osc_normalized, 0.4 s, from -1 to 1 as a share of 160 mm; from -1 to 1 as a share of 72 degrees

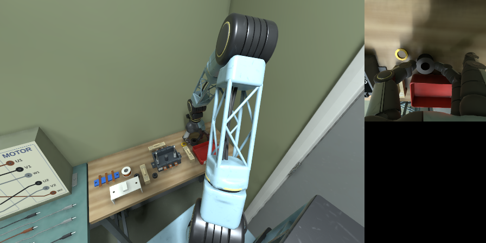R 514 -313 885, 0 0 -100, -20 -98 0, 41, tips 0 -33 175, 30 103 174, 0 31 177, -30 94 176. Camera 8 153 1648, 61 -44 -66, -59 -81 0

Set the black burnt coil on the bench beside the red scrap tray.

[0.001, 0.000, 0.012, 0.000, 0.000, 0.000, 0.44, 0.000, -0.082, 0.019, 0.000, -0.020, 0.015, 0.000, 0.120, 0.038, 0.000, 0.000, 0.000]
